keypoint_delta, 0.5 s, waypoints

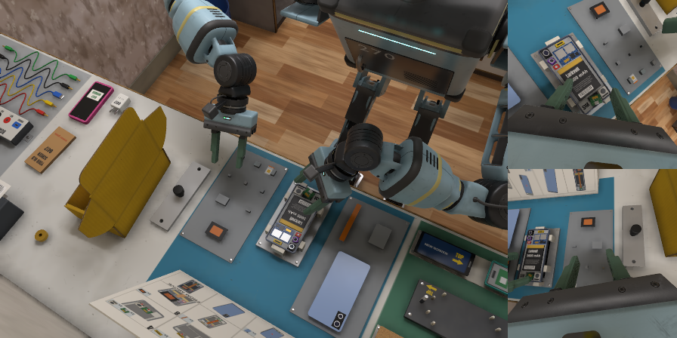R -158 875 517, -19 76 -62, -96 0 30, 50. L 16 915 437, -55 83 -6, -21 -7 97, 69. Base. Camera 1836, -10 87 49, 99 11 0

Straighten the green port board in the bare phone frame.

R500500500500500500500500500 L502506548490501420556503472 B500500500
